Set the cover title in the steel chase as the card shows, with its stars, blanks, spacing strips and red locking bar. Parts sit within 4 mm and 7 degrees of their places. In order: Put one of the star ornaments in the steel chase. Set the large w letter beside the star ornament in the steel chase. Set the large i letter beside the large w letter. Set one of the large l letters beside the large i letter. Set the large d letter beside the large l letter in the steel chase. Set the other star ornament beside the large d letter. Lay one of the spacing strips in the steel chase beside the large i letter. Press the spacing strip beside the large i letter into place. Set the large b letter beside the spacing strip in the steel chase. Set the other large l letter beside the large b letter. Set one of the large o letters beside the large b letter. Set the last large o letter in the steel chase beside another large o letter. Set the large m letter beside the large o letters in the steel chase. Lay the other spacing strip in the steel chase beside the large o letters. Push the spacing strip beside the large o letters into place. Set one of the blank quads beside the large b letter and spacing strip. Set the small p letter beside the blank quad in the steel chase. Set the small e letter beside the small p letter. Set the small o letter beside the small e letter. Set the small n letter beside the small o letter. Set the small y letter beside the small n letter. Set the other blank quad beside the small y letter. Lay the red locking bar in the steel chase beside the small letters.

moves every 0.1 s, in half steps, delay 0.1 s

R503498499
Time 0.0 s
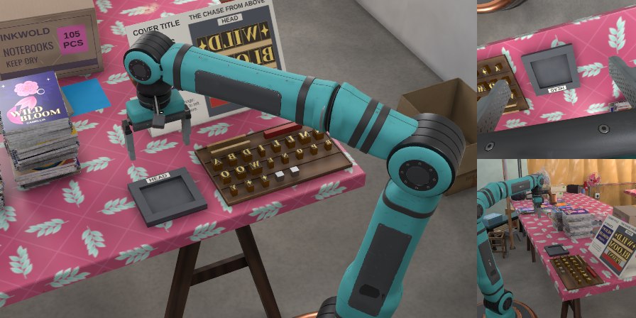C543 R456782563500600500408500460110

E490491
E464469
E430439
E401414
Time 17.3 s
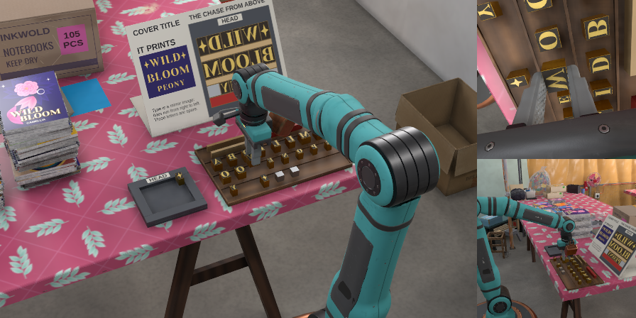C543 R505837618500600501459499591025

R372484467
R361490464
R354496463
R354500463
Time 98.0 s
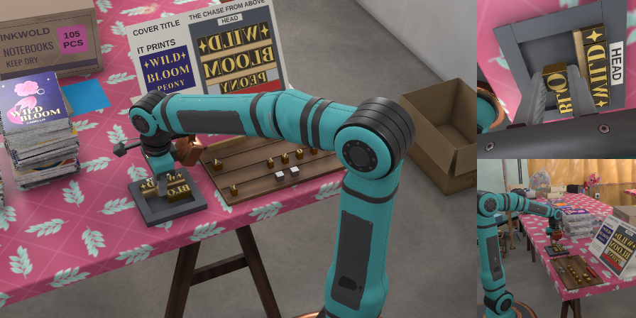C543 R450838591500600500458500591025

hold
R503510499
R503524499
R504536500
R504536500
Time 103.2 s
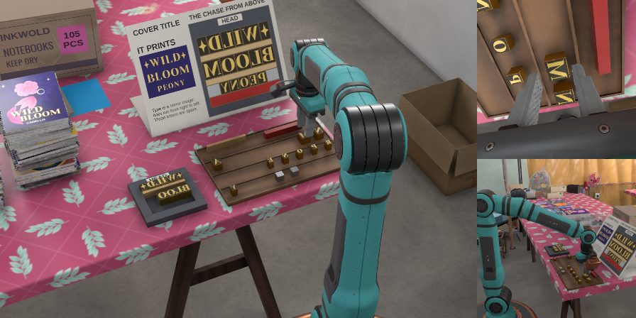C543 R541839648500600500459500591035

R498532499
R499532497
R501524498
hold
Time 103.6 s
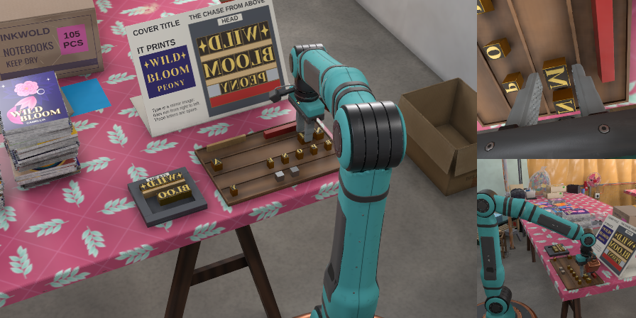C543 R540844648500600500459500591035

hold
hold
R500498500500500500487
hold
hold
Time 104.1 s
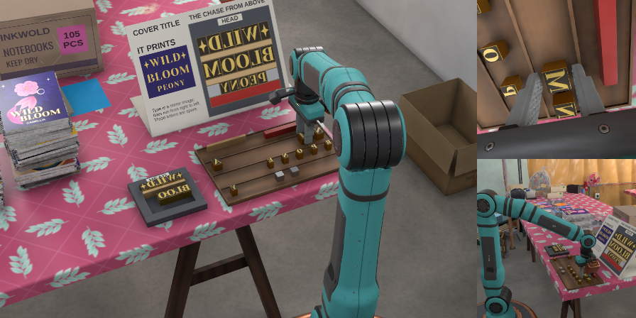C543 R540845648500600500459500591035

R499498497500500500495
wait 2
R499496497
R501488498
R501474498
R501460498
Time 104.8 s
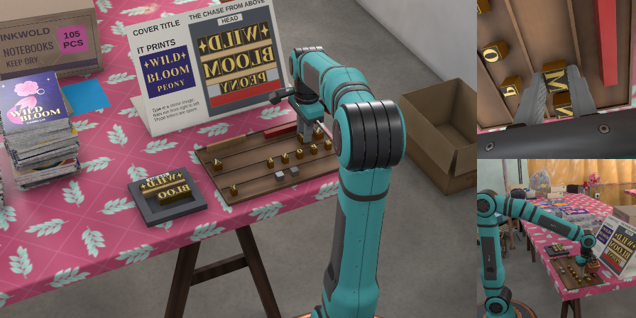C543 R540845648500600500459500591025

R497452497
R483458488
R466468478
R439478461
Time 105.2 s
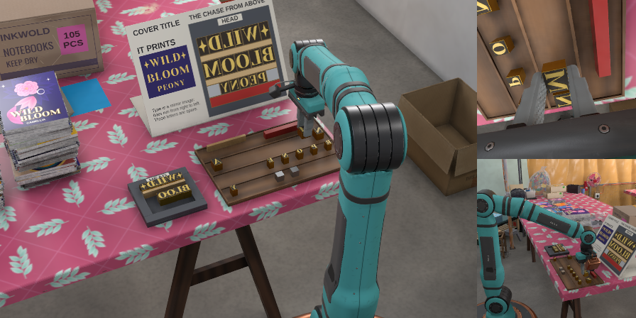C543 R540839648500600500459500591025

R415482446
R395486432
R382488422
R374490419
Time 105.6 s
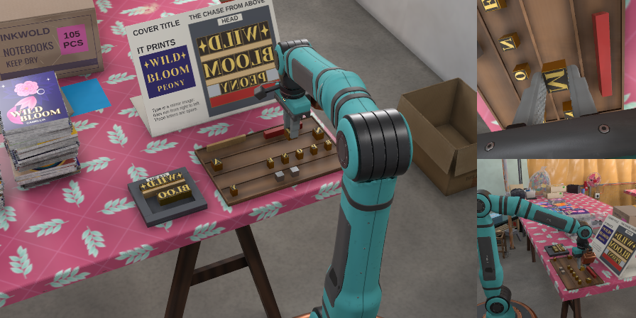C543 R529836641501600500459500591025

R372490418
R371492417
R371492417
R371494415
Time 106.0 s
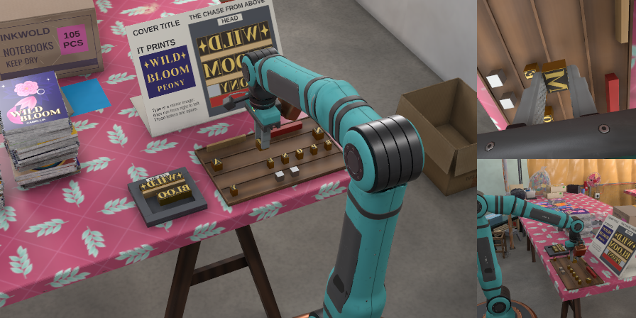C543 R510835629501600500459500591025

R371496417
R371498417
R371500417
R371502417
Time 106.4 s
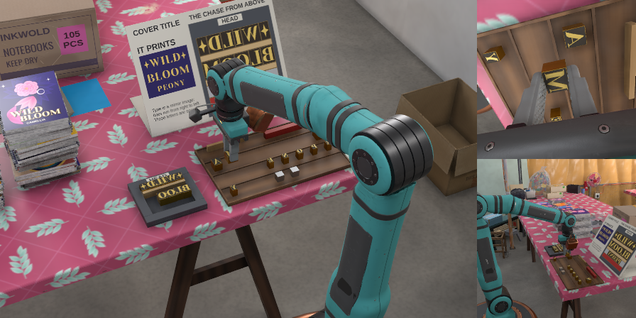C543 R490835617501600500459500591025

R371504417
R371504417
R371504417
R376506420
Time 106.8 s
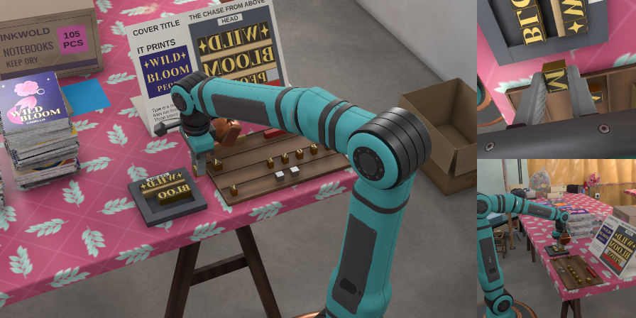C543 R470836604501600500459500591025

R384508426
R404508437
R422506449
R448504465
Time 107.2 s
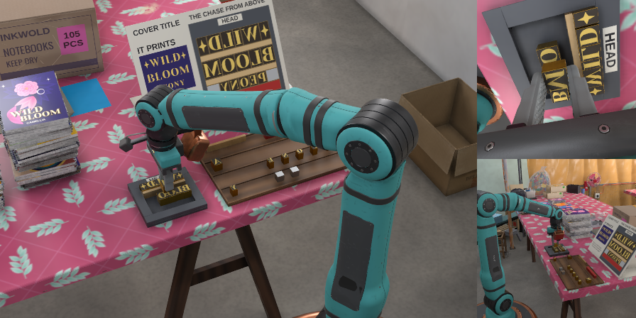C543 R452837593501600500459500591025

R468502479
hold
R494498495
hold
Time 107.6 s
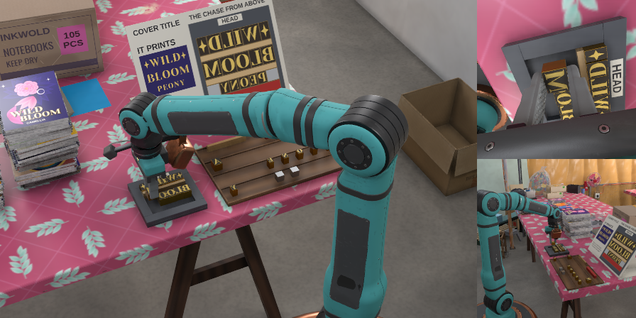C543 R445838588500600500459500591025

hold
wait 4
R504498500
R506498501
hold
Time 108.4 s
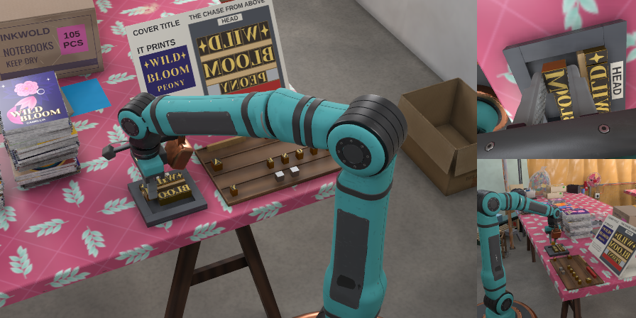C543 R444838588500600500459500591025

hold
hold
hold
R501508498
R501518498
